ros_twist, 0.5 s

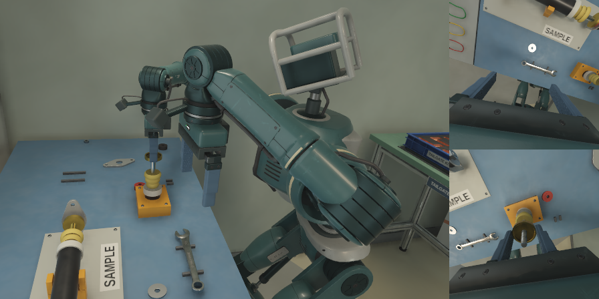R 447 -39 171, -1 1 -100, 5 -100 -1, 47. L 359 307 285, 1 -1 -100, 26 -96 1, 110. Base. Camera 421 854 603, -17 -89 -41, -98 14 10

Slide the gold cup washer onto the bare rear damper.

right_twist: {linear: {x: 0.001, y: 0.000, z: -0.014}, angular: {x: 0.00, y: 0.00, z: 0.00}}
right_gripper: {position: 0.037}
left_twist: {linear: {x: 0.000, y: 0.000, z: 0.000}, angular: {x: 0.00, y: 0.00, z: 0.00}}
left_gripper: {position: 0.110}
cmd_vel: {linear: {x: 0.000, y: 0.000}, angular: {z: 0.000}}
